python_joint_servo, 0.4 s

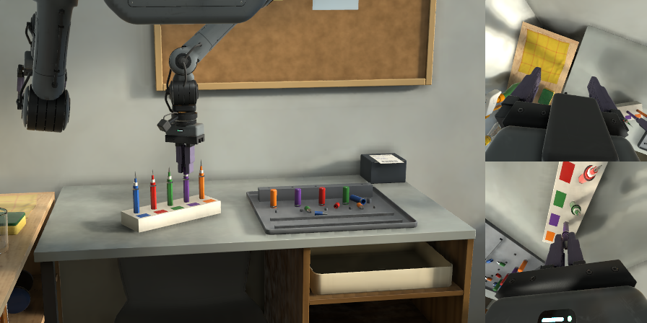R joints 81 -1 -133 87 -47 -8 -151, 374 -14 133, 0 0 -100, 50 87 0, 13. L joints -2 8 9 122 4 -96 -2, 466 368 326, 40 19 -90, 17 -98 -12, 94. Torso joints 696. Base. Camera -1459 81 579, 96 -13 -23, -14 -99 0
right.servo_j([1.412, -0.009, -2.317, 1.525, -0.824, -0.131, -2.643])
right.gripper.move(0.013)
left.servo_j([-0.035, 0.140, 0.155, 2.131, 0.066, -1.680, -0.038])
left.gripper.move(0.094)
torso.move(0.696)
base.move(0.000, 0.000, 0.000)

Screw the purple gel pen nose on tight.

right.servo_j([1.338, 0.057, -2.194, 1.512, -0.919, -0.202, -2.352])
right.gripper.move(0.008)
left.servo_j([-0.033, 0.140, 0.156, 2.133, 0.066, -1.683, -0.038])
torso.move(0.695)
